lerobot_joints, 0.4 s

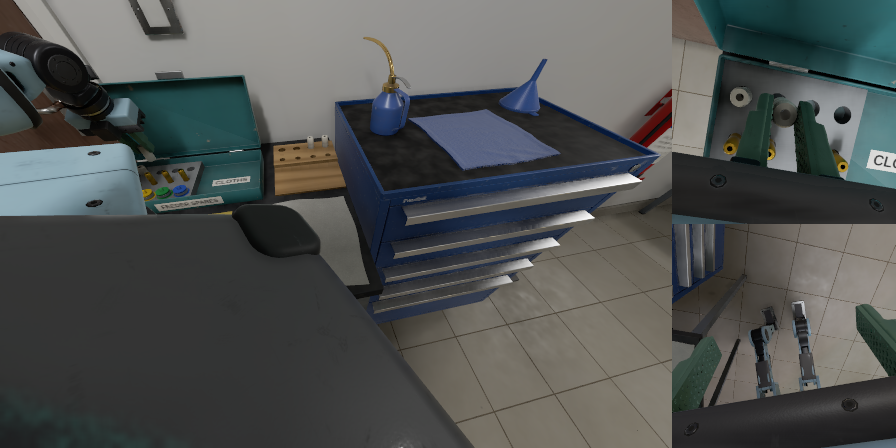R joints 155 20 -84 73 -63 115 -120, 499 -118 346, 1 0 -100, 0 -100 0, 110. L joints 109 144 -80 105 89 -70 29, 83 758 101, 17 36 -92, 91 -42 0, 19. Torso joints 356. Base. Head 54 49. Camera 177 64 394, 38 54 -75, 81 -58 0
{"right_j1.pos": 154.5, "right_j2.pos": 20.5, "right_j3.pos": -83.5, "right_j4.pos": 72.6, "right_j5.pos": -63.4, "right_j6.pos": 115.0, "right_j7.pos": -120.0, "right_grip.pos": 100, "left_j1.pos": 109.1, "left_j2.pos": 144.3, "left_j3.pos": -79.8, "left_j4.pos": 104.9, "left_j5.pos": 89.2, "left_j6.pos": -70.3, "left_j7.pos": 28.6, "left_grip.pos": 17, "t1.pos": 356.0, "forward.pos": 0.0, "left.pos": 0.0, "turn_left.pos": 0.0, "pan.pos": 54.5, "tilt.pos": 48.8}

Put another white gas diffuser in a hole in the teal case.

{"right_j1.pos": 154.5, "right_j2.pos": 20.5, "right_j3.pos": -83.5, "right_j4.pos": 72.6, "right_j5.pos": -63.4, "right_j6.pos": 115.0, "right_j7.pos": -120.1, "right_grip.pos": 100, "left_j1.pos": 109.4, "left_j2.pos": 144.3, "left_j3.pos": -80.7, "left_j4.pos": 105.1, "left_j5.pos": 88.7, "left_j6.pos": -69.6, "left_j7.pos": 28.7, "left_grip.pos": 13, "t1.pos": 356.0, "forward.pos": 0.1, "left.pos": -0.2, "turn_left.pos": 0.0, "pan.pos": 54.4, "tilt.pos": 48.8}
